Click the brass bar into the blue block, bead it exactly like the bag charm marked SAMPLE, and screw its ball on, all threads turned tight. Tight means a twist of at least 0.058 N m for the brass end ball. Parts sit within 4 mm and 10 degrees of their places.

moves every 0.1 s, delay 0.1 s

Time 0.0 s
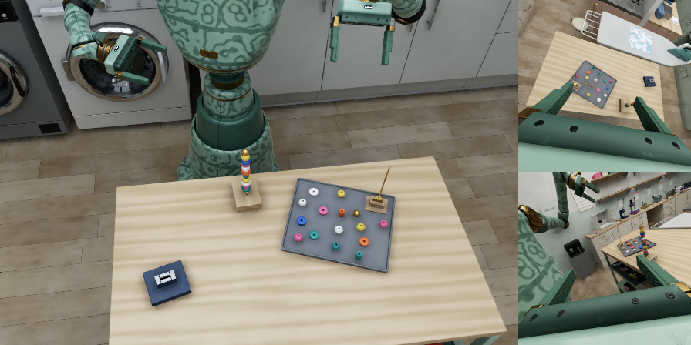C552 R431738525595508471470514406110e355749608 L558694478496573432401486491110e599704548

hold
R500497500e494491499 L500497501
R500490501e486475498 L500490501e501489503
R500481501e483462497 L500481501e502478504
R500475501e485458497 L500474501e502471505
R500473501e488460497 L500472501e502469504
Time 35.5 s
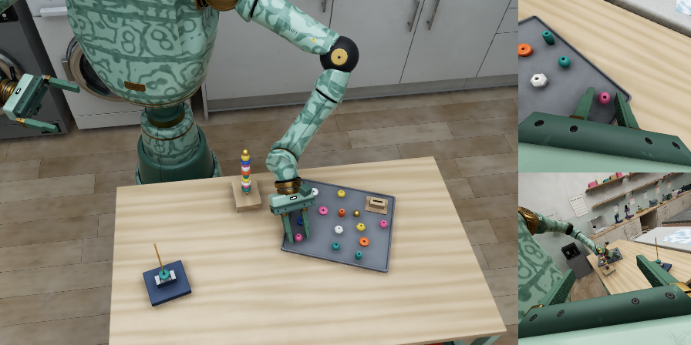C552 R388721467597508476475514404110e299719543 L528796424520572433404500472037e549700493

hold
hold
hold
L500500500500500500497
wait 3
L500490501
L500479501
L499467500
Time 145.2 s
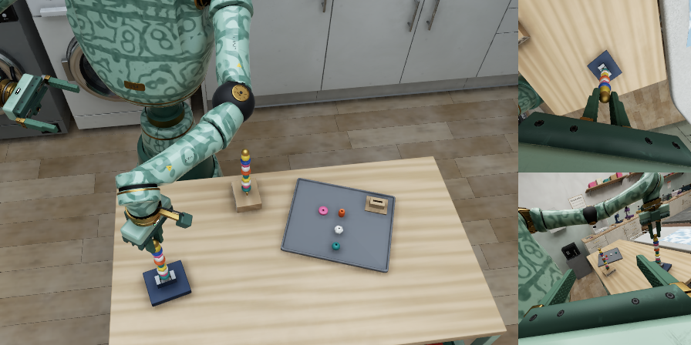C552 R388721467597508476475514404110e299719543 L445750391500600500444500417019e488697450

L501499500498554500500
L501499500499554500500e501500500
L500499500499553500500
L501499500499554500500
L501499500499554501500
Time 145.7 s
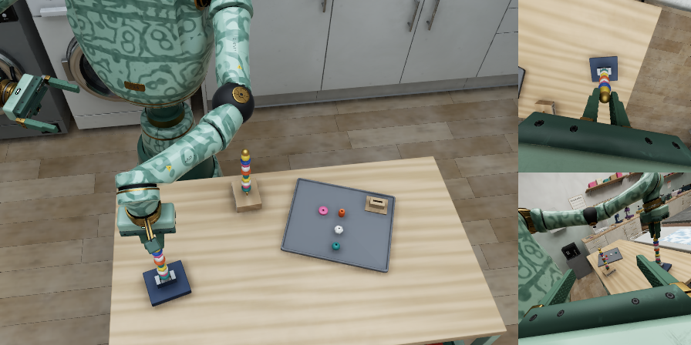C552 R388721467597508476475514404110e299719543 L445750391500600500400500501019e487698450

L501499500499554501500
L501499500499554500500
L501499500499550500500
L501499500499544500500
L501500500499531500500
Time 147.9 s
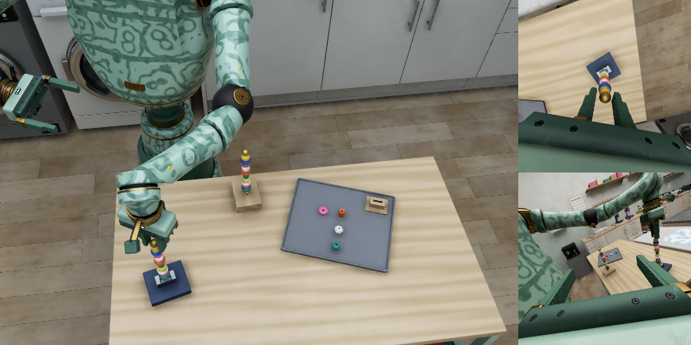C552 R388721467597508476475514404110e299719543 L445750391500600500404500528029e487699450

L500499501501446500500e504494499
L500499501501447500500
L500499500501446500500
L500500500501446500500
L500499501501447499500
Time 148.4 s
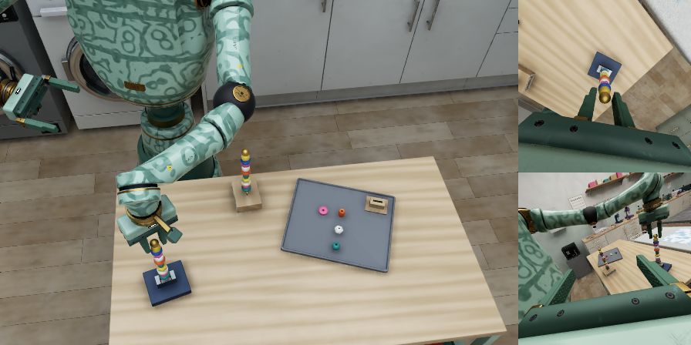C552 R388721467597508476475514404110e299719543 L445750391500600500424500435029e488697450

L500499501501447499500
L500499500501446500500
L501500500501446500500
L501500501501446500500
L500499501501446500500
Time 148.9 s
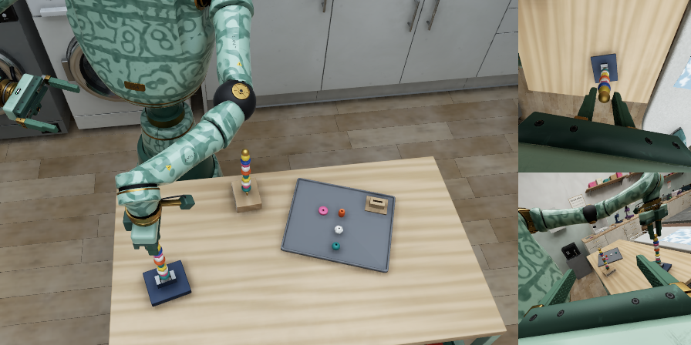C552 R388721467597508476475514404110e299719543 L445750391500600500512500401029e488695449

L500499500501446500500
L500499500501447500500
L500500501501447500500
L500499501501446500500
L500499501501446500500
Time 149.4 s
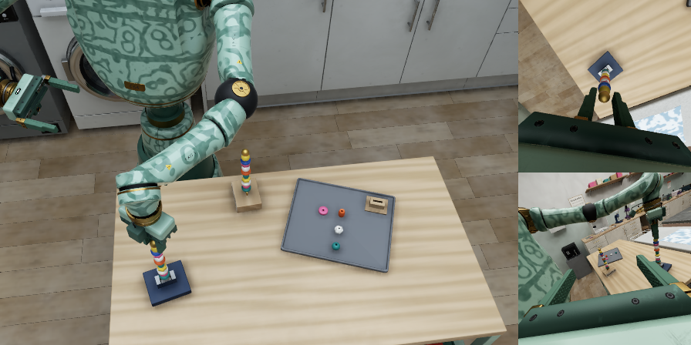C552 R388721467597508476475514404110e299719543 L445750391500600500589500455029e489693449

L500499500501447500500
L500500500501447500500
L500500500501446500500
L500499501501446500500
L500499501501446500500
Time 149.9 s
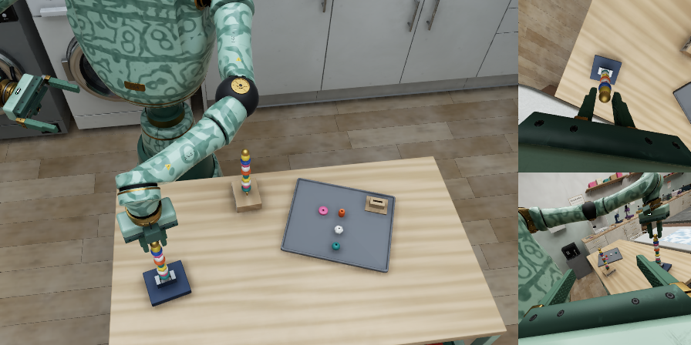C552 R388721467597508476475514404110e299719543 L445750391500600500587500550029e490691448

L500499500501450500500
L500500500501455500500
L500500501500469500500
L500500501500485500500
hold
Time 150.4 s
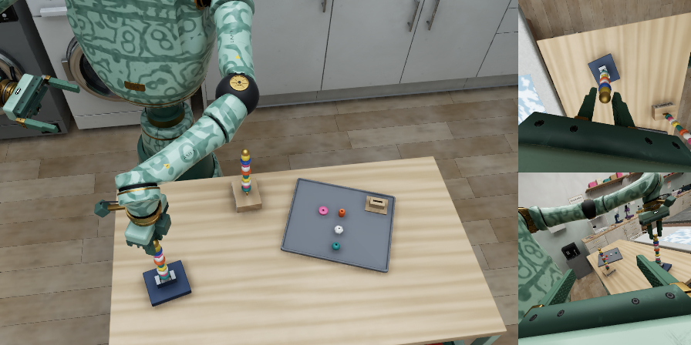C552 R388721467597508476475514404110e299719543 L445750391500600500522500598029e490689448

hold
hold
L501499500500501500494
hold
L500500500500500500494
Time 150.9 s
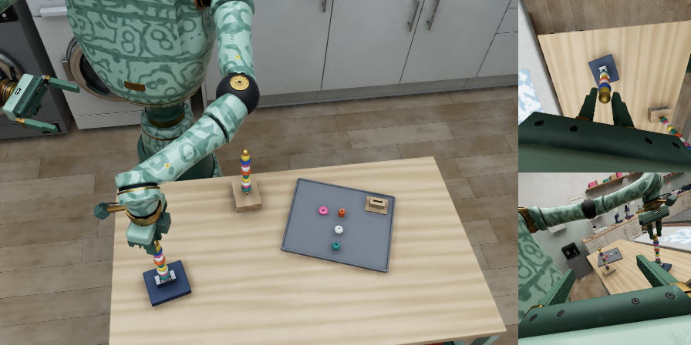C552 R388721467597508476475514404110e299719543 L445750391500600500519500598023e490689448

hold
L500500501500500500494
hold
L500500500500508500500
L500500500499523500500
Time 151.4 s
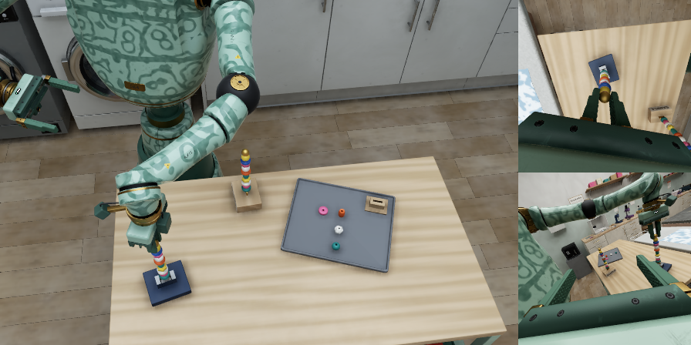C552 R388721467597508476475514404110e299719543 L445750391500600500519500598019e490689448

L500500500499537500500e500500500
L500500500499547500500
L500500500499552500500
L500500500499554500500
L500500501499554500500
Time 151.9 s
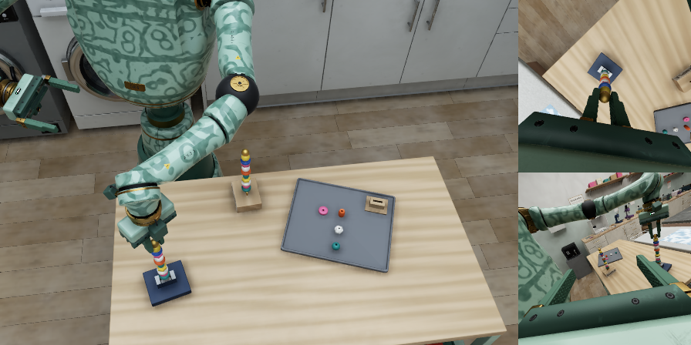C552 R388721467597508476475514404110e299719543 L445750391500600500576500565019e490690448

L500500501499553500500
L500500500499554500500
L500500500499554500500
L500500501499554500500
L500500501499554500500
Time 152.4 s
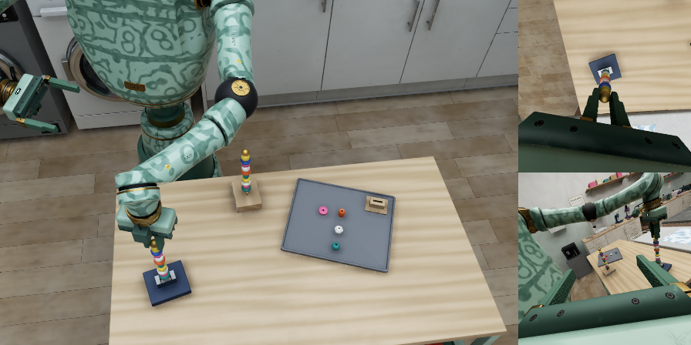C552 R388721467597508476475514404110e299719543 L445750391500600500596500472019e489693449

L500500500499554500500
L501500500499554500500
L501500500499553500500e499501500
L501500500499554500500
L501500500499553500500
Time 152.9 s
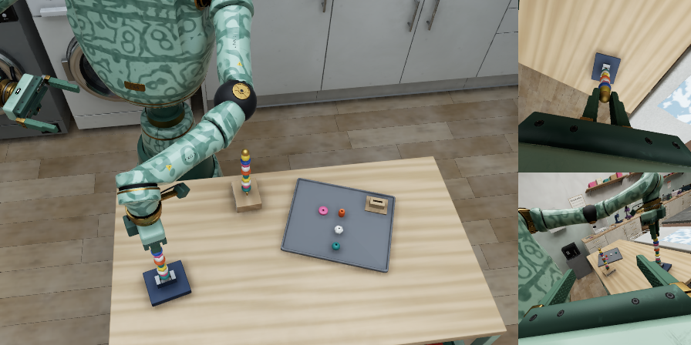C552 R388721467597508476475514404110e299719543 L445750391500600500529500404019e489695449

L501500500499554500500
L501500500499554500500
L501500500499553500500
L500500500498553500500
L500500500498554501500
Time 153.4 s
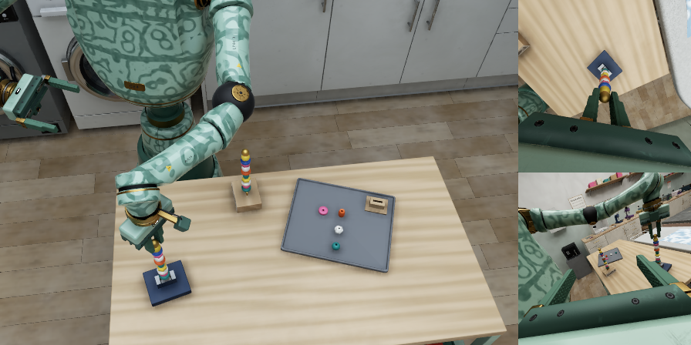C552 R388721467597508476475514404110e299719543 L445750391500600501436501423019e487697450

L501500500499554501500
L501500500499553500500
L501500500499553500500
L501500500499554500500e500500500
L501500500499554500500
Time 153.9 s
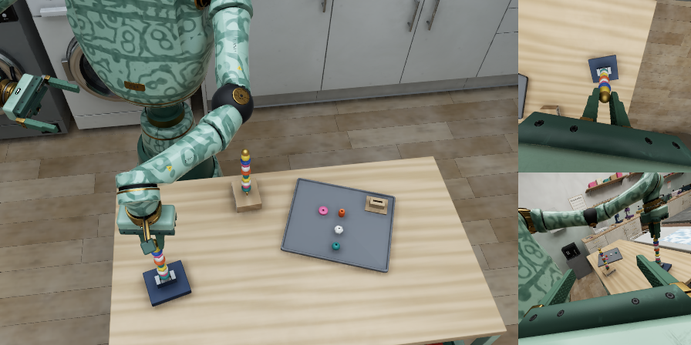C552 R388721467597508476475514404110e299719543 L445750391500600500401500510019e487699450

L501500500499553500500
L500500500499550500500
L500500500499544500500
L500500500499531501500
L501500500499515500500
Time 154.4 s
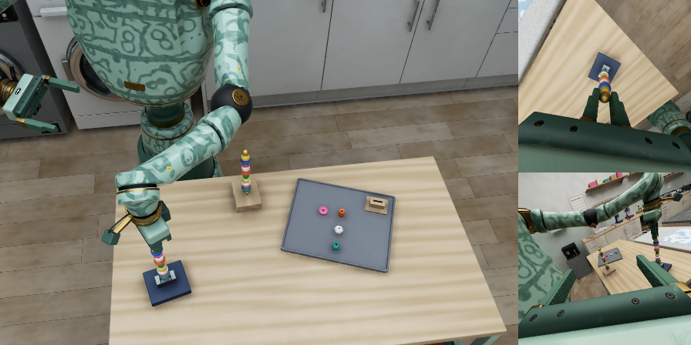C552 R388721467597508476475514404110e299719543 L445750391500600500448500586019e486700450

L501500500500504500500
hold
hold
L500500500500500500510
L500500500500500500509
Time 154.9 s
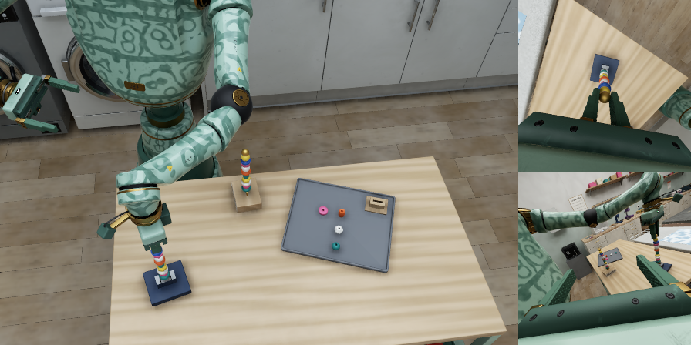C552 R388721467597508476475514404110e299719543 L445750391500600500460500592019e486700451

hold
hold
L500499501500491500500
L500499501500477500500
L500499500500463500500
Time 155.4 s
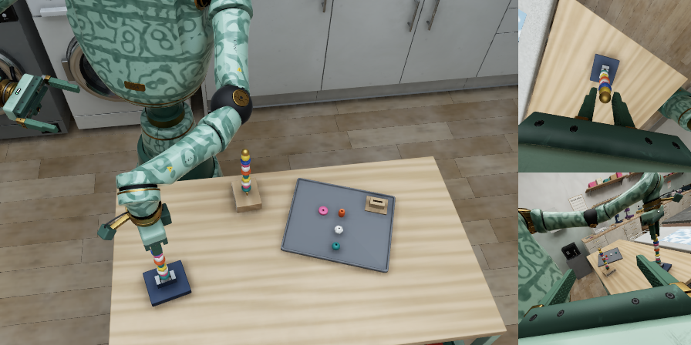C552 R388721467597508476475514404110e299719543 L445750391500600500456500590028e486700451

L500499500501453500500
L501499501501448500500
L501500501501446500500
L500500501501446500500
L500500500501446500500
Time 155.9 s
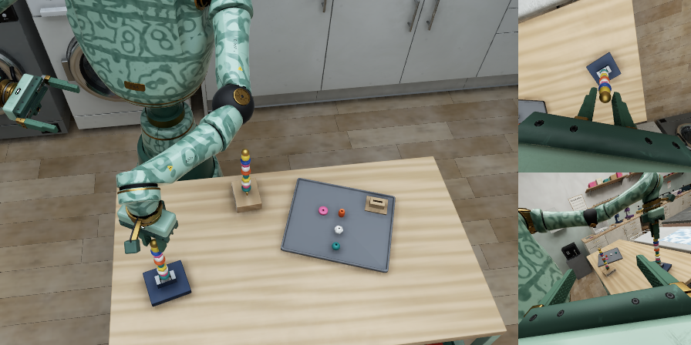C552 R388721467597508476475514404110e299719543 L445750391500600500404500528028e487699450

L500499500501446499500
L500499500501446499500
L500499501501447500500
L500500501501446500500
L500500501501446500500e502494498
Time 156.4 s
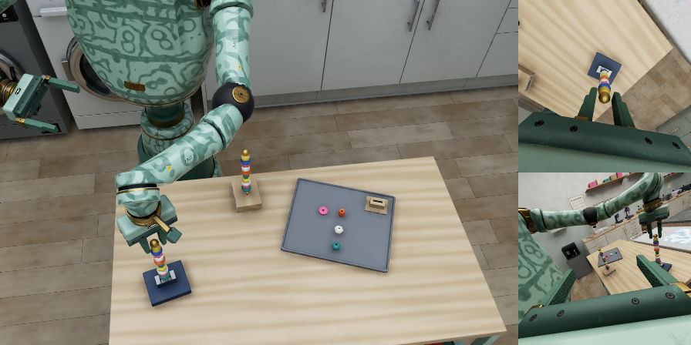C552 R388721467597508476475514404110e299719543 L445750391500600500424500435028e488698450

L500499500501446500500
L500499500501447500500
L500499501501446500500
L501500501501446500500
L501500500501447500500
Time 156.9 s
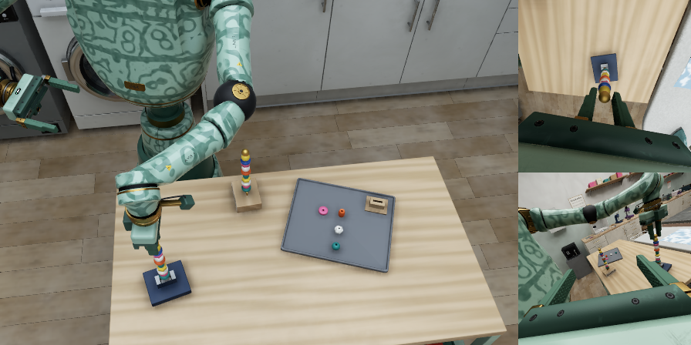C552 R388721467597508476475514404110e299719543 L445750391500600500512500401028e488695449

L500499500501447500500
L499499500501446500500
L500499501501446500500
L500499501501446500500
L500499501501446500500
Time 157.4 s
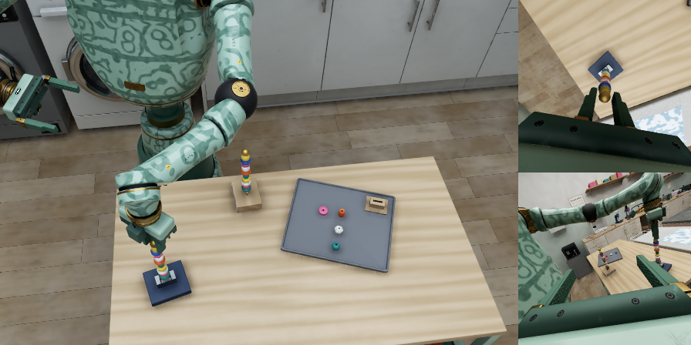C552 R388721467597508476475514404110e299719543 L445750391500600500589500455028e489693449

L500500500501446500500
L500500500501446500500
L500499500501447500500
L500499501501447500500
L500499501501446500500
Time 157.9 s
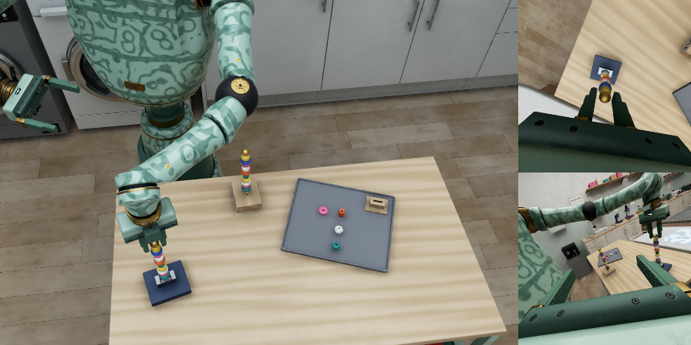C552 R388721467597508476475514404110e299719543 L445750391500600500586500550028e489691448

L500499500501450500500
L501500500501456500500
L500500501500469500500
L500500501500486500500
hold
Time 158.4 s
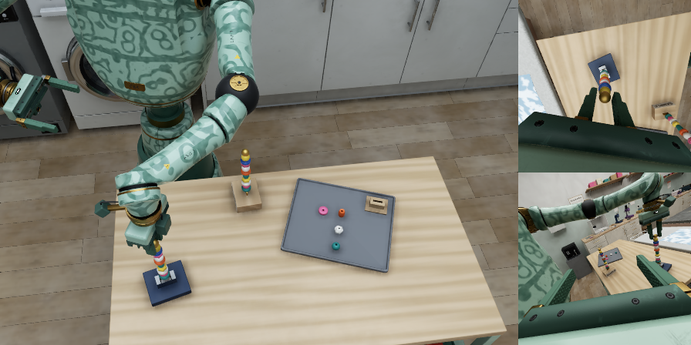C552 R388721467597508476475514404110e299719543 L445750391500600500522500598028e490689448

L500500500500500500500
hold
L500499501500500500494
L500499501
L501499500500500500494
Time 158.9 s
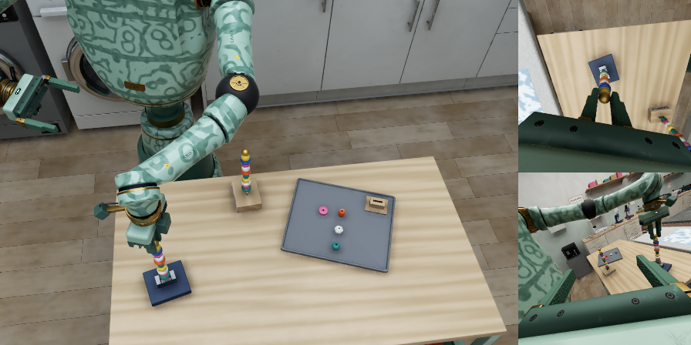C552 R388721467597508476475514404110e299719543 L445750391500600500519500598022e490689448

hold
L500500500500500500494
hold
L500500500499508500500
L500500500499523500500
L501500500499537500500
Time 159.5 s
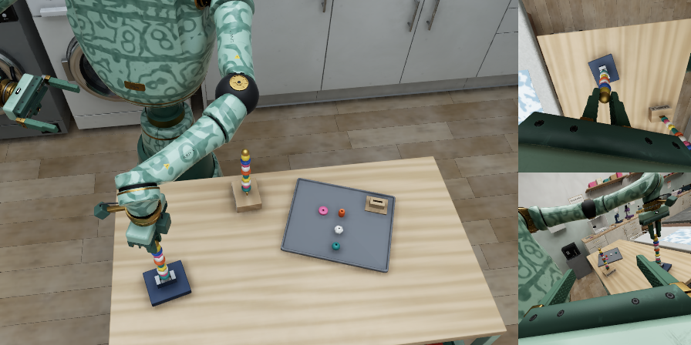C552 R388721467597508476475514404110e299719543 L445750391500600500523500597019e490690448

L501500500499547500500e500501500
L500500500499552500500
L500500500499553500500
L500500500499554500500
L500500500499554500500
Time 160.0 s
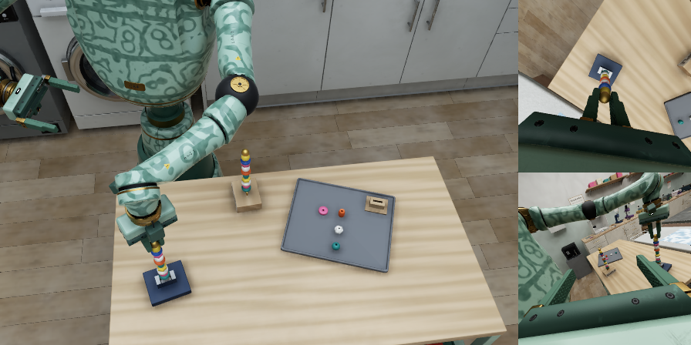C552 R388721467597508476475514404110e299719543 L445750391500600500587500549019e490691448

L500500500499554500500
L500500500499554500500
L500500500499554500500
L500500500499554500500
L500500500499553500500
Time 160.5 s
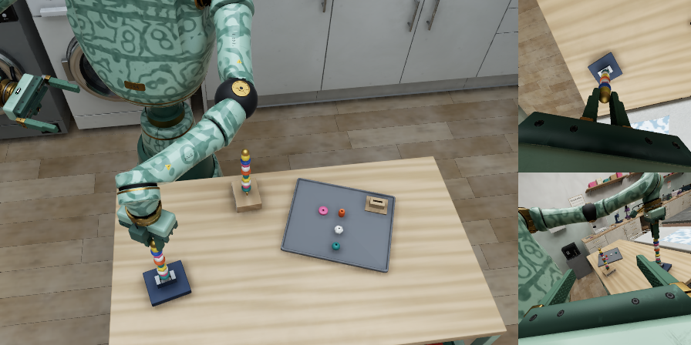C552 R388721467597508476475514404110e299719543 L445750391500600500588500453019e489694449

L500500500499554500500
L500500500499554500500
L500500500499554500500
L500500500499554500500e500501500
L500500500499553500500
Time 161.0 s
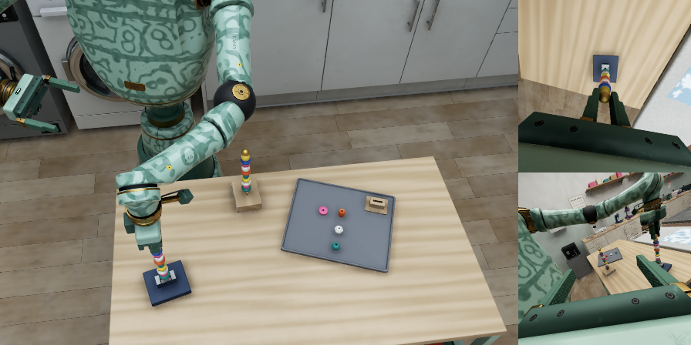C552 R388721467597508476475514404110e299719543 L445750391500600500510500400019e488696449

L500500500499553501500
L500500500499554501500
L500500501499554500500
L500500501498554500500
L500500500499554500500
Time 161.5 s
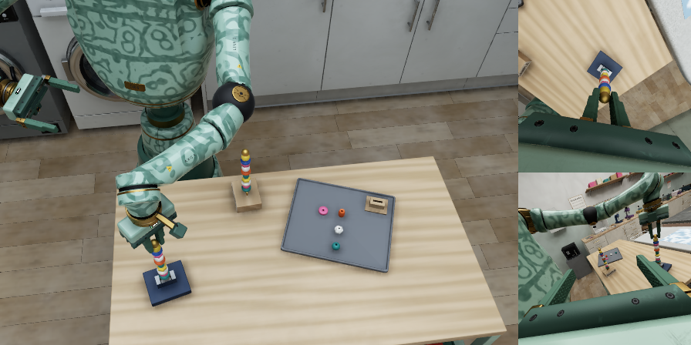C552 R388721467597508476475514404110e299719543 L445750391500600500422500437019e487697450

L500500500499554501500
L500500501499554501500
L501500500499554500500
L501500500499554500500
L501500501499554500500e501500500
